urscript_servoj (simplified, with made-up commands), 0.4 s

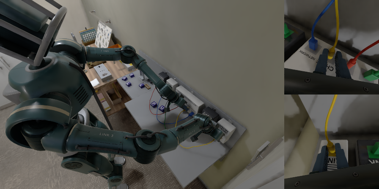R joints 72 18 -97 41 66 -41 13, 712 -214 96, 54 -2 -84, -33 91 -24, 18. L joints 79 5 -115 60 -124 41 -75, 634 6 94, 57 -12 -82, -30 89 -34, 18. Torso joints 478. Base. Camera 330 -515 821, 7 70 -71, 97 -20 -11
right: servoj([1.2614, 0.3172, -1.6933, 0.7188, 1.1568, -0.7190, 0.2341])
right: rq_move(214)
left: servoj([1.3791, 0.0952, -2.0147, 1.0518, -2.1719, 0.7207, -1.3061])
left: rq_move(214)
set_torso([0.478])
set_base([0.000, 0.000, 0.0000])

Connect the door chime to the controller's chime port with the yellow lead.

right: servoj([1.2708, 0.3346, -1.7127, 0.7561, 1.1450, -0.7203, 0.2678])
right: rq_move(194)
left: servoj([1.3856, 0.0953, -2.0165, 1.0710, -2.1882, 0.7355, -1.2825])
left: rq_move(193)
set_torso([0.479])
